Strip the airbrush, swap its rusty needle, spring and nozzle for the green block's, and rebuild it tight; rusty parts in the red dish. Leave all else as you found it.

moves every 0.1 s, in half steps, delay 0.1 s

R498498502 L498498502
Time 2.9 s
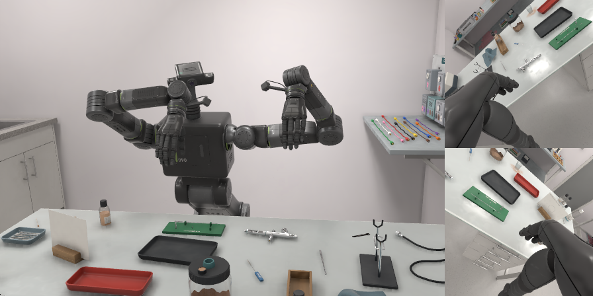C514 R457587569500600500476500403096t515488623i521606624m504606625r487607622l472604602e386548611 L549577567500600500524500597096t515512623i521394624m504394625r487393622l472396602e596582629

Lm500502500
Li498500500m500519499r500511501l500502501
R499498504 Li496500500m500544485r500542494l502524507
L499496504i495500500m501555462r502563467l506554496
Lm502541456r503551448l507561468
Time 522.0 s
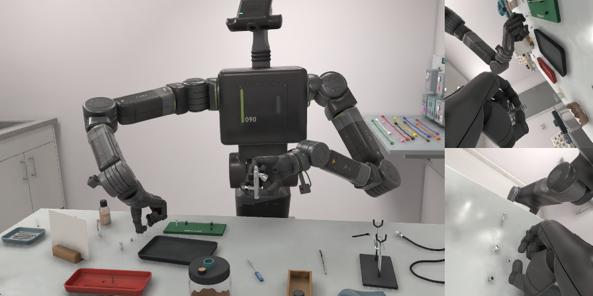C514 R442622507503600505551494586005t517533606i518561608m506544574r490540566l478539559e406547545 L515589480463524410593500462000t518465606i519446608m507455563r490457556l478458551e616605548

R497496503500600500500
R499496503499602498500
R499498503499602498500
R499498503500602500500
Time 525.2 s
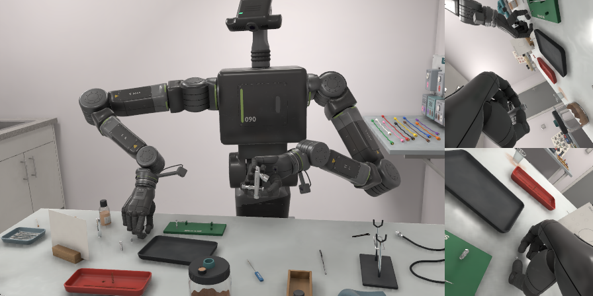C514 R440628506498600494479494402005t517533606i518561608m506544574r490540566l478539559e393545581 L515589481463524410593500462000t520465606i519446608m507455563r490457556l478458551e616605548

hold
R502500499
hold
Rt500500501
hold
Lt501480489
Rt500504500i500495500
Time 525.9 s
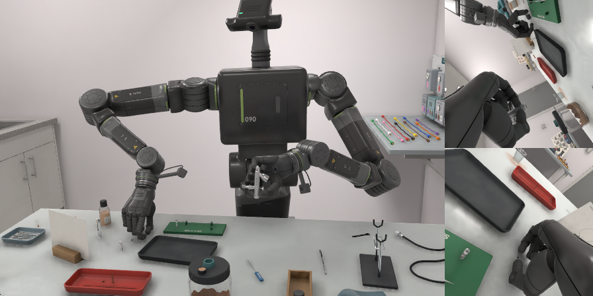C514 R440628507498600494479494402005t517533606i518561608m506544574r490540566l478539559e393545580 L515589481463524410593500462000t520465606i519446608m507455563r490457556l478458551e616605548

hold
Rt500504500i500495500
Ri500495500
Ri500495500
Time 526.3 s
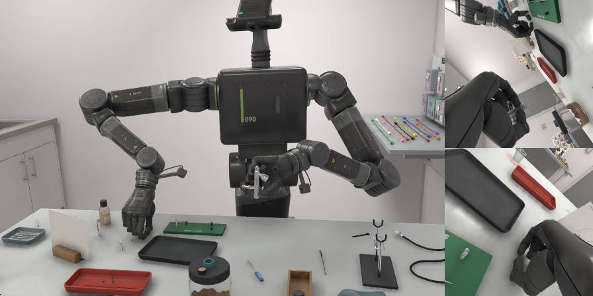C514 R440628506498600494479494402000t517537606i519557608m506544574r490540566l478539559e393545580 L515589481463524410593500462000t519465606i519446608m507455563r490457556l478458551e616605548

Rt500501500i500495500
Rt500502500i500497500
Rt500503500
Rt500499500
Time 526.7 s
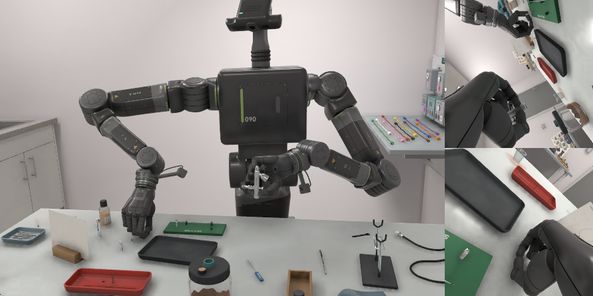C514 R440628506498600494479494402000t517538606i519552608m506544574r490540566l478539559e393545580 L515589481463524410593500462000t519465606i519446608m507455563r490457556l478458551e616605548

Rt501501499i501498499m500500498r500501498l501500499
Rm500500497r500500497l501500498
Ri500497499m500500497l501500497
R503498501i500498499m500500497r500500497
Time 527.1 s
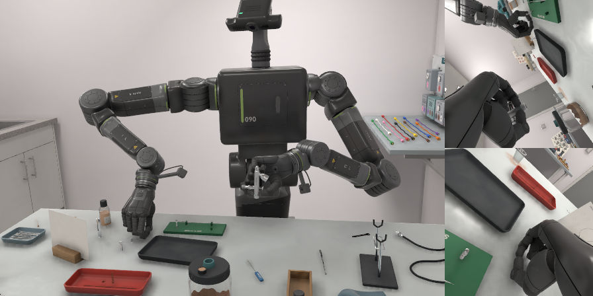C514 R440628506498600494479494402000t518538606i520552608m506544572r490540564l479539558e393545580 L515589481463524410593500462000t519465606i519446608m507455563r490457556l478458551e616605548

Rm500500497l500501498
Rr500501498
hold
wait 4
R501500497
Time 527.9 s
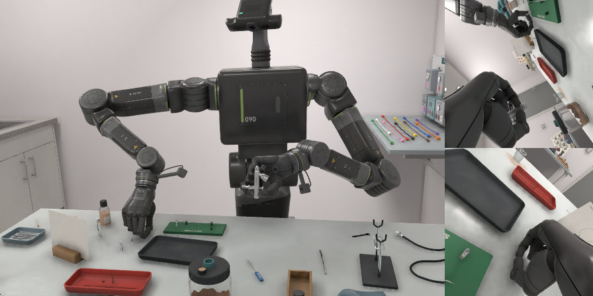C514 R440628507498600494479494402000t518538606i519551607m506544569r490541561l479540555e393545580 L515589481463524410593500462000t519465606i519446608m507455563r490457556l478458551e616605548

hold
hold
hold
hold
R503498501
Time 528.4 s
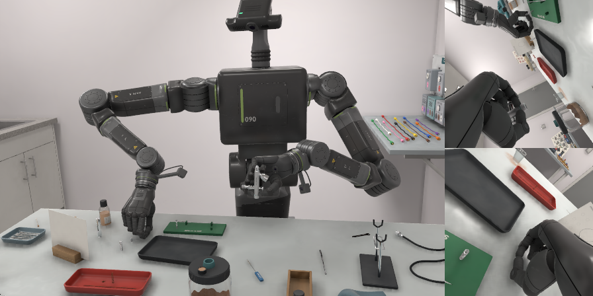C514 R440628506498600494479494402000t518538606i519551607m506544569r490541561l479540555e393545580 L515589481463524410593500462000t519465606i519446608m507455563r490457556l478458551e616605548

R503494501
R502492499
R502492499
R502494499
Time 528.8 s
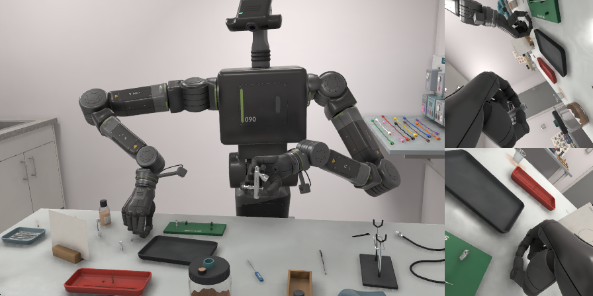C514 R440627506498600494479494402000t518538606i519551607m506544569r490541561l479540555e393545580 L515589481463524410593500462000t519465606i519446608m507455563r490457556l478458551e616605548

hold
R500496500
hold
hold
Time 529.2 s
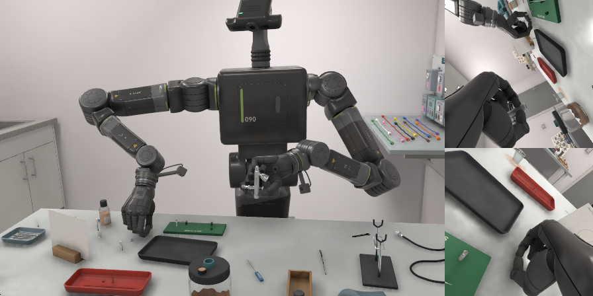C514 R439627506498600494479494402000t518538606i519551607m506544569r490541561l479540555e393545581 L515589481463524410593500462000t519465606i519446608m507455563r490457556l478458551e616605548

hold
R502496499
R502494499
R502490499 Lt500480488i505521482
R503488501
R503486501
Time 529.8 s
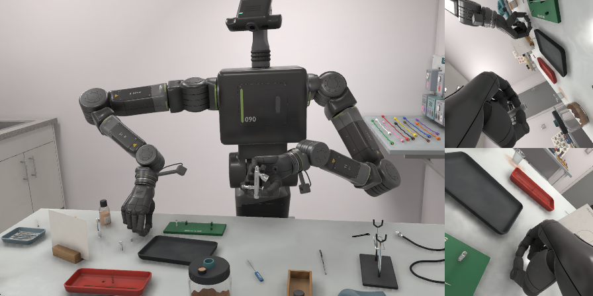C514 R439626506498600494479494402000t518538606i519551607m506544569r490541561l479540555e393544581 L515589481463524410593500462000t519465606i519446608m507455563r490457556l478458551e616605548

R503486501
R502488499
R502492499
hold
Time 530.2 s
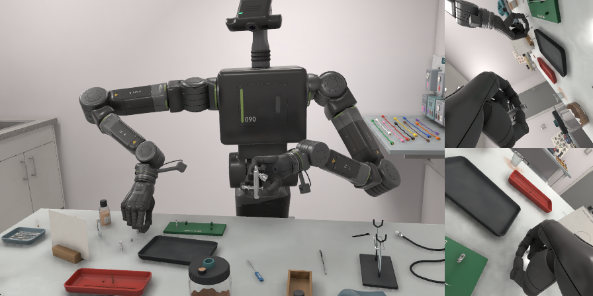C514 R440624506498600494479494402000t518538606i519551607m506544569r490541561l479540555e393544582 L515589481463524410593500462000t518465606i519446608m507455563r490457556l478458551e616605548

hold
R503492501
R503482501
R506466499500498500500
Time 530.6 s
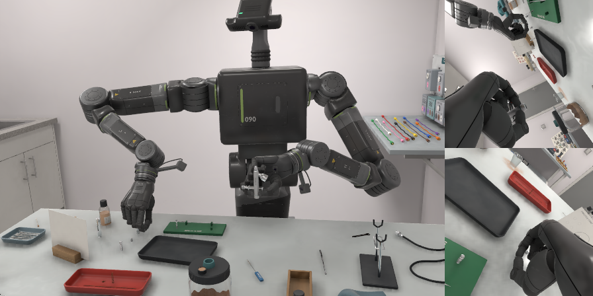C514 R440622506498600494479494402000t518538606i519551607m506544569r490541561l479540555e393544583 L515589481463524410593500462000t518465606i519446608m507455563r490457556l478458551e616605548

R511450495500496500500
R528432490500490500500
R547416483500482500500
R565408480502476499500
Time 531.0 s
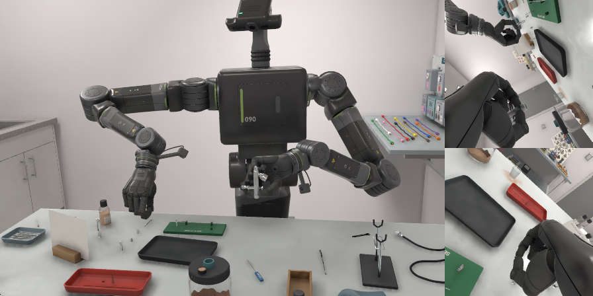C514 R443611505499600494484494401000t518538606i519551607m506544569r490541561l479540555e392542585 L515589481463524410593500462000t518465606i519446608m507455563r490457556l478458551e616605548

R575404476502472499500
R580406473500470500500
R578414474500468500500e511478436
R581420475500468500500e516472432 Le501498502
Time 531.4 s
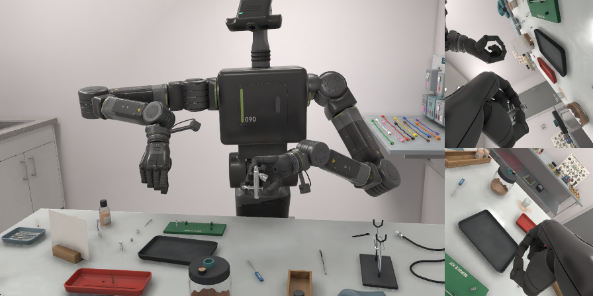C514 R458592500500600494504494400000t518538606i519551607m506544569r490541561l479540555e393540576 L515589481463524410593500462000t518465606i519446608m507455563r490457556l478458551e616605548

R580424473499470498500e522468431
R578434474502470499500
R579440476502468499500
R581446475499470498500
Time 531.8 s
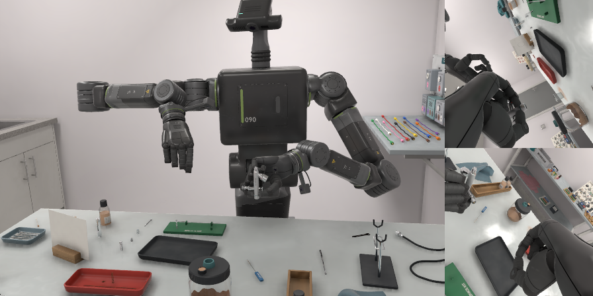C514 R474577495501600495527495404000t518538606i519551607m506544569r490541561l479540555e398534562 L515589481463524410593500462000t518465606i519446608m507455563r490457556l478458551e616605548

R581454475499470498500
R581460475500470500500
R579464476500470500500
R579472476499470498500e545480443
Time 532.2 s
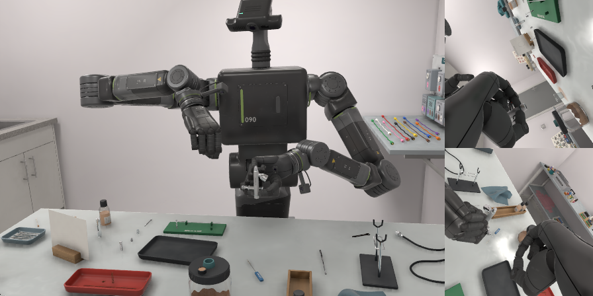C514 R491569489503600496547495412000t518538606i519551607m506544569r490541561l479540555e405529547 L515589480463524410593500462000t518465606i519446608m507455563r490457556l478458551e616605548

R579476476499468498500t500503499i500499500l500500499e549484443
R579484476500470500500e552486444
R575488476499472498500
R564498480499476498500
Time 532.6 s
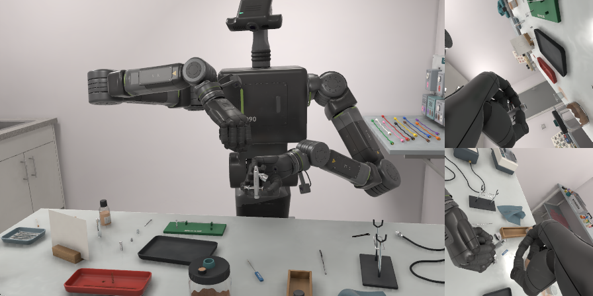C514 R509564483504600497567495426000t518539606i519551608m506544569r490541561l478540555e418525532 L515589480463524410593500462000t518465606i519446608m507455563r490457556l478458551e616605548

R548504485499480498500i501497498
R530508493500488500500
R513508499
hold
